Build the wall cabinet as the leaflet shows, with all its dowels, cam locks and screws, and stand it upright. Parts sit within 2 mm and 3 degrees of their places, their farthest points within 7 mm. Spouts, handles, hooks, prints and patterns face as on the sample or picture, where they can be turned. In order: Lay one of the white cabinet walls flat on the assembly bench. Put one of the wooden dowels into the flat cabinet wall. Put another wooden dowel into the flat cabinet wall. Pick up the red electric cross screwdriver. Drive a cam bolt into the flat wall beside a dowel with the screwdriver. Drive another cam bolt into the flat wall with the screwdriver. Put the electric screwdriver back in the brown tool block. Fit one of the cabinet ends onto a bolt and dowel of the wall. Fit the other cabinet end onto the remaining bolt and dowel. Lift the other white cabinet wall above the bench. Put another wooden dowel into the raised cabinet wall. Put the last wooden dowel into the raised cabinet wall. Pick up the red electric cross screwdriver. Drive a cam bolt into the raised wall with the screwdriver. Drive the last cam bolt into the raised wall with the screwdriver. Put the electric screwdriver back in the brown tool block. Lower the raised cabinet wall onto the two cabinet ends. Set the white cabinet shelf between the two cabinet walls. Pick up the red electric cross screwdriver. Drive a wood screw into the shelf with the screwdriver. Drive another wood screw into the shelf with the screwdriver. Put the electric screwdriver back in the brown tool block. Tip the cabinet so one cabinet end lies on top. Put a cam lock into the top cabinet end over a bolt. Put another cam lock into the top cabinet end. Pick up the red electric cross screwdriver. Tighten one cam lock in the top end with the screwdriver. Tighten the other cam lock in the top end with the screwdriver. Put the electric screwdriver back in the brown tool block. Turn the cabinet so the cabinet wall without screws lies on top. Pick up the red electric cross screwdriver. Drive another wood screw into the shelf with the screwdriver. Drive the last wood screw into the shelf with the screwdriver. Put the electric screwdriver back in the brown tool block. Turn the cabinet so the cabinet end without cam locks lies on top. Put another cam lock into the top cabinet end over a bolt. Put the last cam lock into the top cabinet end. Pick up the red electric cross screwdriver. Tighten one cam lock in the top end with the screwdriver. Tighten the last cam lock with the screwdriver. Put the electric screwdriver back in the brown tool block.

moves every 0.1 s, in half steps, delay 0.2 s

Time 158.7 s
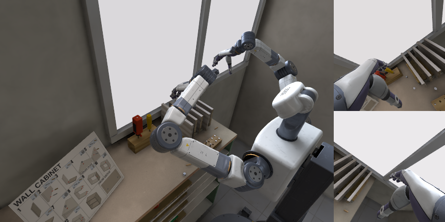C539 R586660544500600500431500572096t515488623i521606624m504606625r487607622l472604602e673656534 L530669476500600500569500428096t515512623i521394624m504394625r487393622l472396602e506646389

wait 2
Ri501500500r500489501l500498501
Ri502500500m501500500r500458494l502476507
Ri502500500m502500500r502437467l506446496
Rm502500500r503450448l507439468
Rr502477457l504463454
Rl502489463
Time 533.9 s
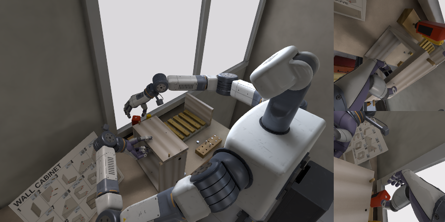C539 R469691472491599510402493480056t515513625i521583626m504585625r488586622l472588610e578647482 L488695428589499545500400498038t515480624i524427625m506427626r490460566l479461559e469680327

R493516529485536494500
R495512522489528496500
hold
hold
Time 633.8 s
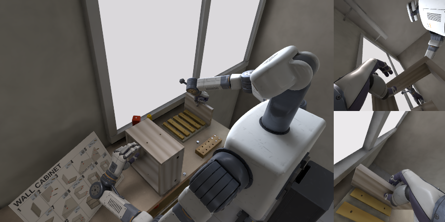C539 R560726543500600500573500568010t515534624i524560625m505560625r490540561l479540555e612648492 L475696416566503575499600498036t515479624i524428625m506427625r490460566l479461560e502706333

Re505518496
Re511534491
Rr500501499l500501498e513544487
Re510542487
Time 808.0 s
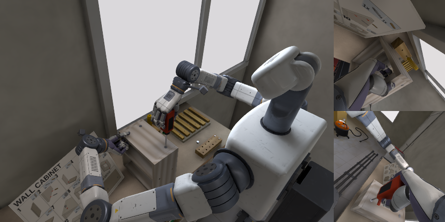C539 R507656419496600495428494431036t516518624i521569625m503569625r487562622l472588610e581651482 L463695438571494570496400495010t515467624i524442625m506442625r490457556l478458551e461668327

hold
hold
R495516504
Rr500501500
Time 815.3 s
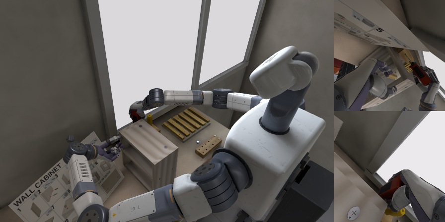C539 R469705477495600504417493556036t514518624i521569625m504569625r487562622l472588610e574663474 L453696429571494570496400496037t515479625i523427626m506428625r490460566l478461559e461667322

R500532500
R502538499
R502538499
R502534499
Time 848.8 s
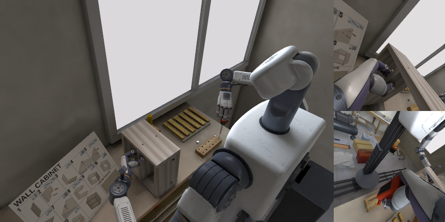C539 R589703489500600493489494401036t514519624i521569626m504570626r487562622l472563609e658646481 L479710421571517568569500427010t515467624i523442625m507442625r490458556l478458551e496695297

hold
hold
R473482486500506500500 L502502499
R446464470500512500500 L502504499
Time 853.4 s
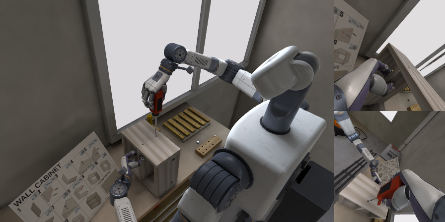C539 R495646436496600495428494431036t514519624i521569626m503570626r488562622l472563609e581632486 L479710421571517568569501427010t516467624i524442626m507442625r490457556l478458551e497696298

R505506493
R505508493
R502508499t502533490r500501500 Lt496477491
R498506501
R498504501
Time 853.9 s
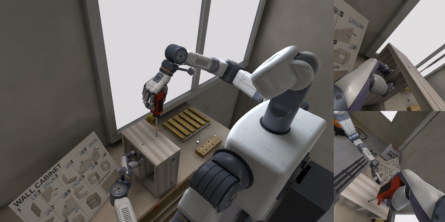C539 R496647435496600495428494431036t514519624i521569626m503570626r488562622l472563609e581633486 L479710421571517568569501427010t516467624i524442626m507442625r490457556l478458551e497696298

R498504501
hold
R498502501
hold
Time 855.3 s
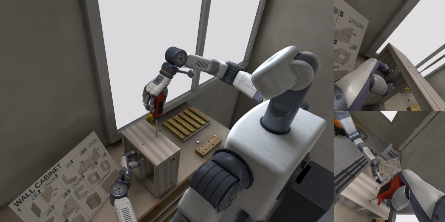C539 R496650435496600495428494431036t514519624i521569626m503570626r488562622l472563609e582635486 L479710421571517568569501428010t516467624i524442626m507442624r490457556l478458551e497696298

R500508503
R498506501
R498506501
R498508501
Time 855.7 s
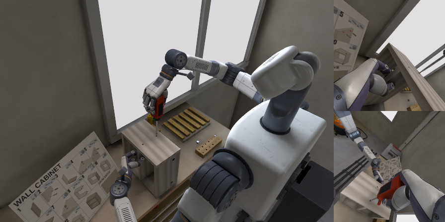C539 R496652435496600495428494431036t514519624i521569626m503570626r488562622l472563609e582636486 L479710421571517568569501428010t516467624i524442626m507442624r490457556l478458551e497696298

R498512501
hold
R497514503
Re504500502 L500512500
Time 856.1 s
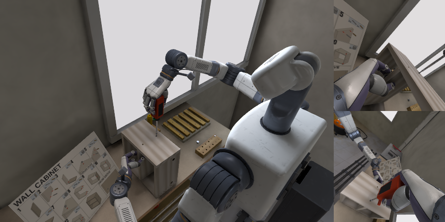C539 R496652435496600495428494431036t514519624i521569626m503570626r488562621l472563609e583636486 L479710421571517568569501428010t516467624i524442626m507442624r490457556l478458551e497696298

R497516503
hold
hold
R497508503
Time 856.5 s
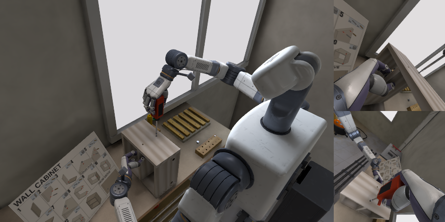C539 R496652435496600495428494431036t514519624i521569626m503570626r488562621l472563609e583636487 L479710421571517568569501428010t516467624i524442626m507442624r490457556l478458551e497696298

R498502501
hold
R498506501
R498508501t503533490m501483493r499501501
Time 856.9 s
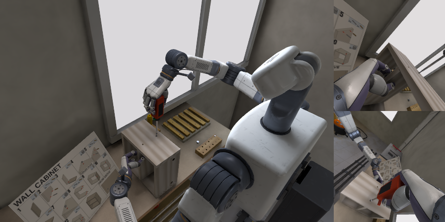C539 R496652435496600496428494431036t514518624i521569626m503570626r488562621l472563609e583635487 L479710421571517568569501428010t516467624i524442626m507442624r490457556l478458551e497696298

R497510503
R496512501
R496514501
hold
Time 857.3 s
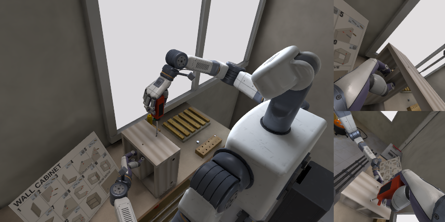C539 R497652435496600495428494431036t514518624i521569626m504570626r487563622l472563609e583636487 L479710421571517568569501428010t516467624i524442626m507441624r490457556l478458551e497696298

R497516503
Lt494478491m499512495
hold
hold
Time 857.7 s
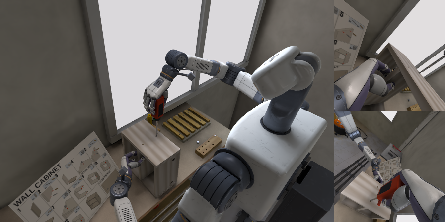C539 R497652435496600495428494431036t514518624i520569626m504570625r487563622l472563609e583636486 L479710421571517568569501428010t516467624i524442626m507441625r490457556l478458551e497696298

R497512505
R495510507
R494510505
R494510499
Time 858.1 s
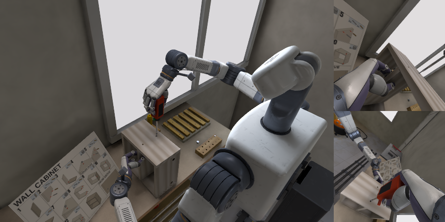C539 R497652435496600495428494431036t514518624i520569626m504570625r487563622l472563609e583636486 L479710421571517568569501428010t515467624i524442626m507441625r490457556l478458551e497696298

hold
R499510498
R500510500
R501510502
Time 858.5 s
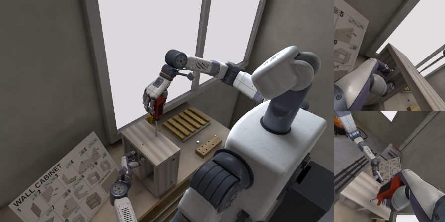C539 R496652435496600495428494431036t514518624i520569626m504570625r487563622l472563609e582636486 L479710421571517568569501428010t515467624i524442626m507442625r490457556l478458551e497696298

R501510504
R499510506
R498510507
hold
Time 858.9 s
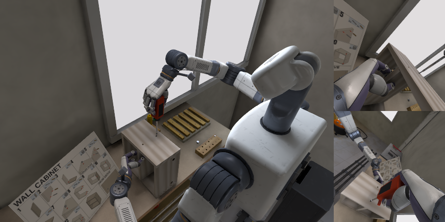C539 R497652435496600495428494431036t514518624i520569626m504570625r487563622l472563609e583636487 L479710421571517568569501428010t515467624i524442626m507441625r490457556l478458551e497696298

R497510505
R494510502
R493510501
hold
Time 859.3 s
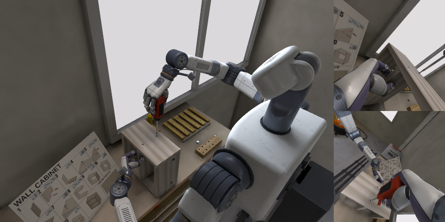C539 R497652436496600495428494431036t514518624i520569626m504570625r487563622l472563609e583636487 L479710421571517568569501428010t515467624i524442626m507441625r490457556l478458551e497696298

R496512501
R498514501
hold
R500516503
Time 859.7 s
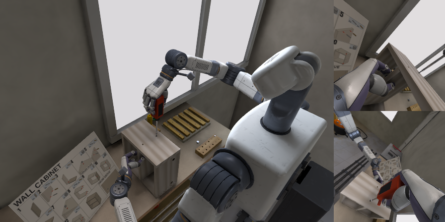C539 R496652435496600495428494431036t514518624i520569626m504570625r487563622l472563609e583636486 L479710421571517568569501428010t515467624i524442626m507442625r490457556l478458551e497696298

hold
hold
hold
R494510502
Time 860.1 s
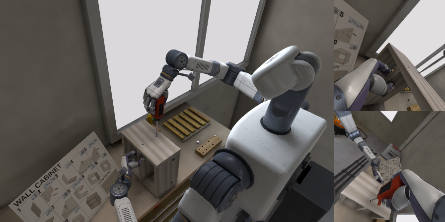C539 R497652435496600495428494431036t514518624i520569626m504570625r487563622l472563609e583636487 L479710421571517568569501428010t515467624i524442626m507441625r490457556l478458551e497696298

R494506502
R493502501
R496498501r501499500
R496496501
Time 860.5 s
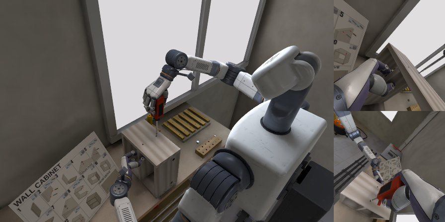C539 R496652435496600495428494431036t514518624i520569626m504570625r487563622l472563609e583636486 L479710421571517568569501428010t515467624i524442626m507442625r490457556l478458551e497696298

R496492501
hold
hold
hold
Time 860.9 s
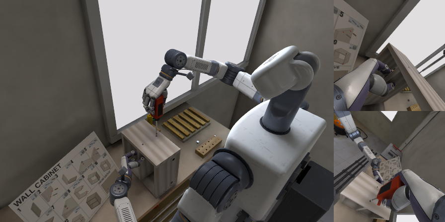C539 R496651435497600495428494431036t514518624i520568626m504570625r487562622l472563609e582635486 L479710421571517568569501428010t515467624i524442626m507442625r490457556l478458551e497696298

R501502502
R501508502
R503510503
R500508503
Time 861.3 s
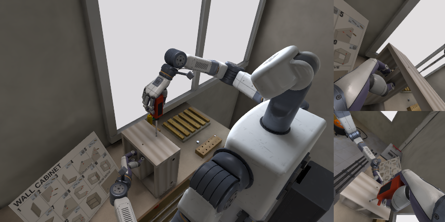C539 R496651435496600495428494431036t514518624i520568626m504570625r487562622l472563609e582635486 L479710421571517568569501428010t515467624i524442626m507442625r490457556l478458551e497696298

R500508503
R500510503
R498512504
R497514503
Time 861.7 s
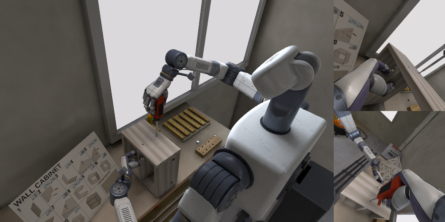C539 R496652435496600495428494431036t514518624i520569626m504570625r487562622l472563609e583636486 L479710421571517568569501428010t515467624i524442626m507442625r490457556l478458551e497696298

hold
hold
hold
R497514503
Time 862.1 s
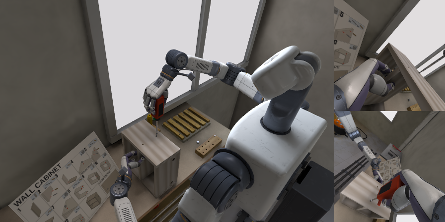C539 R497652435496600495428494431036t514518624i520568626m504570625r487562622l472563609e583636486 L479710421571517568569501428010t515467624i524442626m507442625r490457556l478458551e497696298

hold
R495512504
R495510504
R494510502
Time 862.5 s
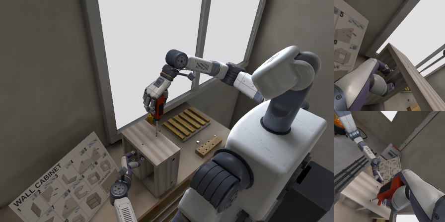C539 R496652435496600495428494431036t514518624i520568626m504570625r487562622l472563609e583636486 L479710421571517568569501428010t515467624i524442626m507442625r490457556l478458551e497696298

R496510501
R497510500
R499510498
R500510500 Lt494478492m498513494
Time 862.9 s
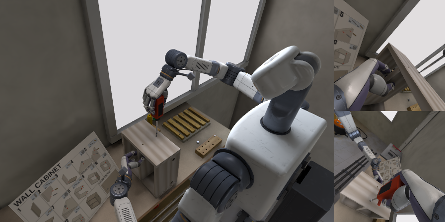C539 R496652435496600495428494431036t514518624i520568626m504570625r487562622l472563609e582636486 L479710421571517568569501428010t515467624i524442626m507442625r490457556l478458551e497696298

R501510502
R501510504
R499510506
R498510507
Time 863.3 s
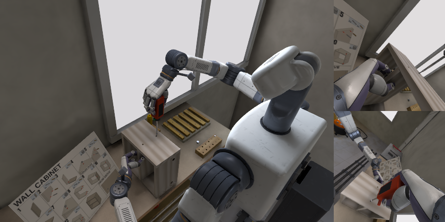C539 R497652435496600495428494431036t514518624i521568626m504570625r487562622l472563609e583636486 L479710421571517568569501428010t515467624i524442626m507442625r490457556l478458551e497696298

R495510507
hold
R494510502
hold
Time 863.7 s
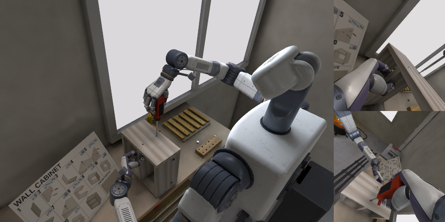C539 R497652436496600495428493431036t514518624i521568626m504570625r487562622l472563609e583636487 L479710421571517568569501428010t515467624i524442626m506442625r490457556l478458551e497696298

R496512501
R497514500
R498514501
hold
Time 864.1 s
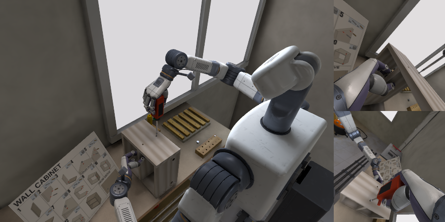C539 R496652436496600495428494431036t514518624i521568626m504570625r487562622l472563609e583636486 L479710421571517568569501428010t515467624i524442626m506442625r490457556l478458551e497696298

hold
hold
hold
hold
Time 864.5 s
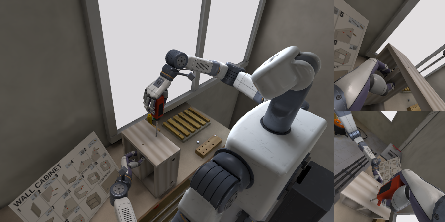C539 R496652435496600495428494431036t514518624i521568626m504570625r487562622l472563609e583636486 L479710421571517568569501428010t515467624i524442626m506442625r490457556l478458551e497696298

hold
hold
hold
hold
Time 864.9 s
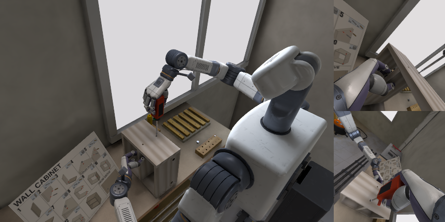C539 R496652435496600496428494431036t514518624i520568626m504570625r487562622l472563609e583636486 L479710421571517568569501428010t515467624i524442626m506442625r490457556l478458551e497696298

Rt504533490r500499499
hold
hold
hold
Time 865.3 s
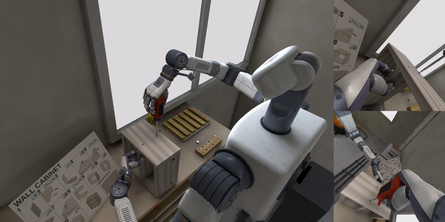C539 R496652435496600496428494431036t514518624i520568626m504570625r487562622l472563609e583636486 L479710421571517568569501428010t515467624i524442626m506442625r490457556l478458551e497696298

hold
hold
hold
hold
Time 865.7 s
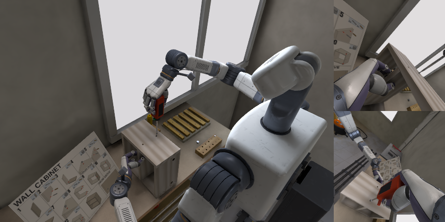C539 R496652435496600496428494431036t514518624i521568626m504569625r487562622l472563609e583636486 L479710421571517568569501428010t515467624i524442626m506442625r490457556l478458551e497696298

hold
hold
hold
hold
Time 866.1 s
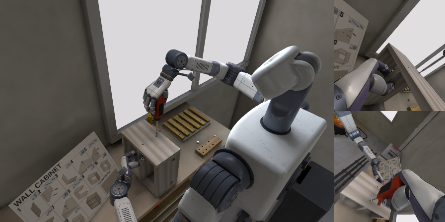C539 R496652435496600496428494431036t514518624i520568626m504569625r487562622l472563609e583636486 L479710421571517568569501428010t515467624i524442626m506442625r490457556l478458551e497696298

hold
hold
hold
hold
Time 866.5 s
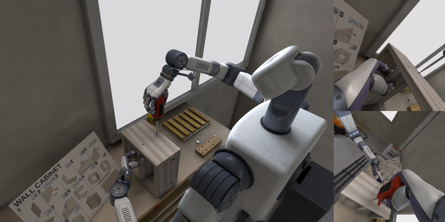C539 R496652435496600496428494431036t514518624i520568626m504569625r487562622l472563609e583636486 L479710421571517568569501428010t515467624i524442626m506442625r490457556l478458551e497696298

hold
hold
hold
hold
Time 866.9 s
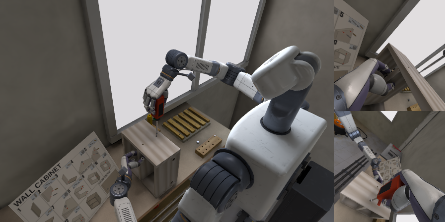C539 R496652435496600496428494431036t514518624i520568626m504569625r487562622l472563609e583636486 L479710421571517568569501428010t515467624i524442626m506442625r490457556l478458551e497696298

hold
hold
hold
Rt502533491m501484494
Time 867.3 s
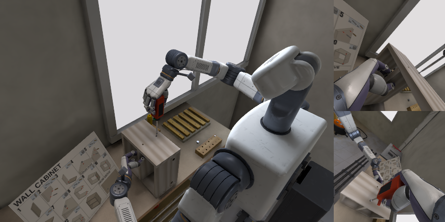C539 R496652435496600496428494431036t514518624i520568626m504569625r487562622l472563609e583636486 L479710421571517568569501428010t515467624i524442626m506442625r490457556l478458551e497696298

hold
hold
hold
hold
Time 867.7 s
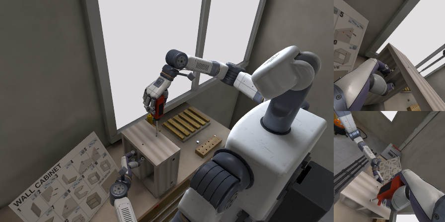C539 R496652435496600496428494431036t514518624i521568626m504569625r487562622l472563609e583636486 L479710421571517568569501428010t515467624i524442626m506442625r490457556l478458551e497696298

hold
hold
hold
hold
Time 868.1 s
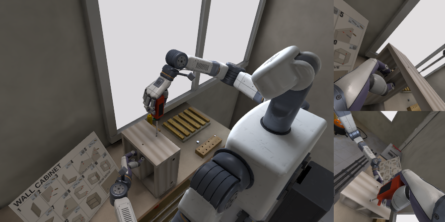C539 R496652435496600496428494431036t514518624i521568626m504569625r487562622l472563609e583636486 L479710421571517568569501428010t515467624i524442626m506442625r490457556l478458551e497696298

hold
hold
hold
hold
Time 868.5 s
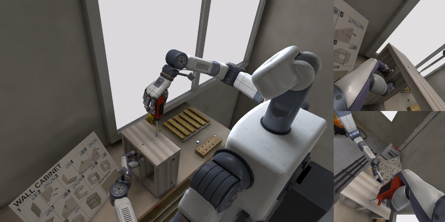C539 R496652435496600496428494431036t514518624i521568626m504569625r487562622l472563609e583636486 L479710421571517568569501428010t515467624i524442626m506442625r490457556l478458551e497696298

hold
hold
hold
hold
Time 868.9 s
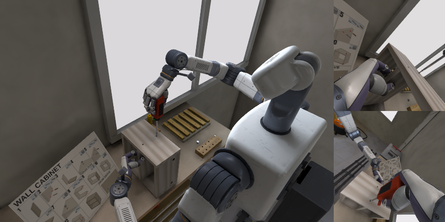C539 R496652435496600496428494431036t514518624i521568626m504569625r487562622l472563609e583636486 L479710421571517568569501428010t515467624i524442626m506442625r490457556l478458551e497696298

Rt504534491m501484494
hold
hold
hold
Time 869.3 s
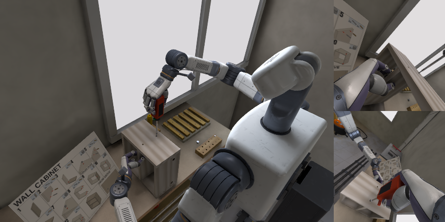C539 R496652435496600496428494431036t514518624i521568626m504569625r487562622l472563609e583636486 L479710421571517568569501428010t515467624i524442626m506442625r490457556l478458551e497696298

hold
hold
hold
hold
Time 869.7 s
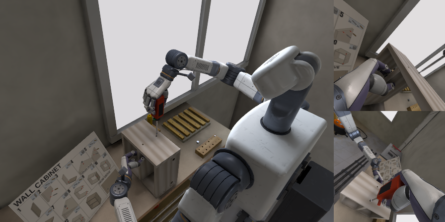C539 R496652435496600496428494431036t514518624i521568626m505569625r487562622l472563609e583636486 L479710421571517568569501428010t515467624i524442626m506442625r490457556l478458551e497696298

hold
hold
hold
hold
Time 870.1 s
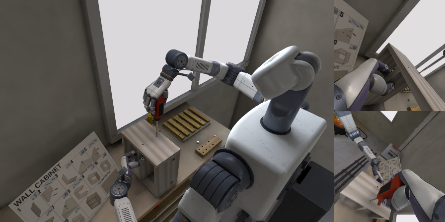C539 R496652435496600495428494431036t514518624i521568626m505569625r487562622l472563609e583636486 L479710421571517568569501428010t515467624i524442626m506442625r490457556l478458551e497696298

hold
hold
hold
hold
